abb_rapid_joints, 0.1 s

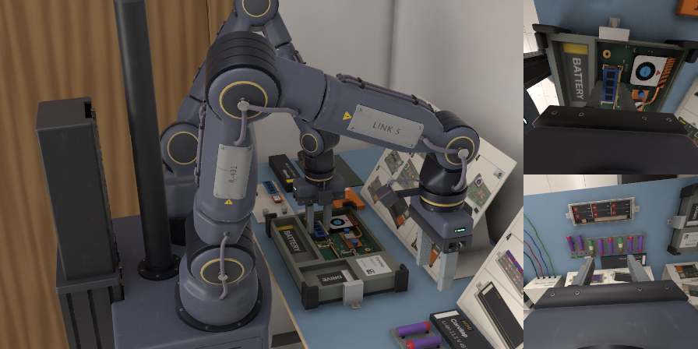R joints 8 4 -4 105 -21 68 -4, 375 -342 243, 0 0 -100, 0 100 0, 60. L joints -6 35 8 126 -47 34 -35, 349 136 52, 0 0 -100, 100 0 0, 29. Torso joints 537. Base. Camera -84 -1099 845, 21 87 -45, 97 -25 -3
T_ROB_R: MoveAbsJ [7.6,4.1,-4.1,105.0,-20.7,67.9,-4.5], vmax, fine, tool0;
T_ROB_R: g_MoveTo 60.1;
T_ROB_L: MoveAbsJ [-6.0,34.5,7.6,125.9,-46.7,33.6,-34.9], vmax, fine, tool0;
T_ROB_L: g_MoveTo 28.8;
Set_torso [536.5];
Set_base [0.0,0.0,0.0];

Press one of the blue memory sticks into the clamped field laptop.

T_ROB_L: MoveAbsJ [-6.5,36.4,6.3,125.9,-48.4,31.8,-33.7], vmax, fine, tool0;
T_ROB_L: g_MoveTo 0.0;
Set_base [0.0,0.1,0.0];
